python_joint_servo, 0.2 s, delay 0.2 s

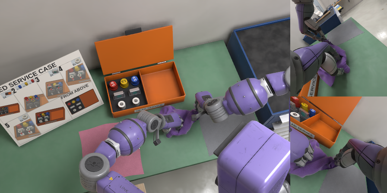R joints 121 36 -126 123 48 -71 113, 446 -117 88, -6 1 -100, 97 -22 -6, 0, tips 15 39 125, 23 50 126, 8 48 125, -10 43 55. L joints 99 37 -109 101 102 -34 -37, 420 20 34, 0 -2 -100, -4 100 -2, 32, tips 15 -23 124, 21 -70 125, 4 -70 125, -12 -71 122. Torso joints 494. Base. Camera 69 255 1300, 39 -13 -91, -38 -93 -3
right.servo_j([2.108, 0.633, -2.192, 2.152, 0.842, -1.231, 1.968])
right.gripper.move(0.000)
right.move_thumb(0.015, 0.039, 0.125)
right.move_index(0.023, 0.050, 0.126)
right.move_middle(0.008, 0.048, 0.125)
right.move_ring(-0.010, 0.043, 0.055)
left.servo_j([1.735, 0.653, -1.901, 1.761, 1.778, -0.601, -0.638])
left.gripper.move(0.032)
left.move_thumb(0.015, -0.023, 0.124)
left.move_index(0.021, -0.070, 0.125)
left.move_middle(0.004, -0.070, 0.125)
left.move_ring(-0.012, -0.071, 0.122)
torso.move(0.494)
base.move(0.000, 0.000, 0.000)

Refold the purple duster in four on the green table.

right.move_thumb(0.017, 0.058, 0.117)
right.move_index(0.021, 0.040, 0.122)
right.move_middle(0.006, 0.041, 0.121)
right.move_ring(-0.010, 0.044, 0.055)
left.servo_j([1.694, 0.639, -1.908, 1.724, 1.771, -0.574, -0.669])
left.gripper.move(0.031)
